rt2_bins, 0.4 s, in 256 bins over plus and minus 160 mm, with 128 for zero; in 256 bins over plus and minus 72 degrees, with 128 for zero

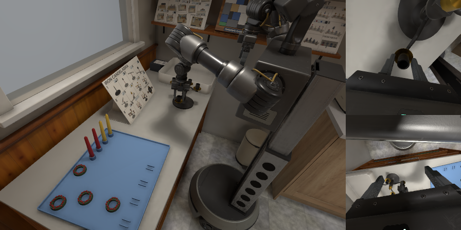R 210 14 462, 0 0 -100, -26 97 0, 110. L 508 20 122, 0 0 -100, -88 -47 0, 43. Base. Camera 73 863 766, 37 -67 -64, -84 -54 8

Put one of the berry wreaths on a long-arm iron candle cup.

0 128 128 128 128 128 128 0 127 129 143 128 127 130 154 128 128 128
